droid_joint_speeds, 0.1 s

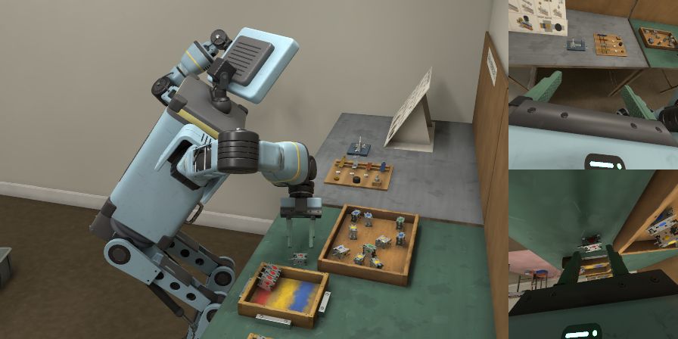R joints -4 126 32 133 -93 98 -23, 390 -415 46, -3 -63 -78, 100 -5 1, 46. L joints 123 132 -47 111 -36 83 -34, 253 513 302, 72 -41 -56, -50 -86 -1, 110. Torso joints 279. Base. Camera 307 -1694 791, -3 92 -38, 100 3 -1

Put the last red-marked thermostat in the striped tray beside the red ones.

[-0.16, -0.03, -0.12, 0.03, -0.24, -0.14, 0.09, 0.58, 0.00, 0.00, 0.00, 0.00, 0.00, 0.00, 0.00, 0.00, 0.000, 0.000, 0.000, 0.00]
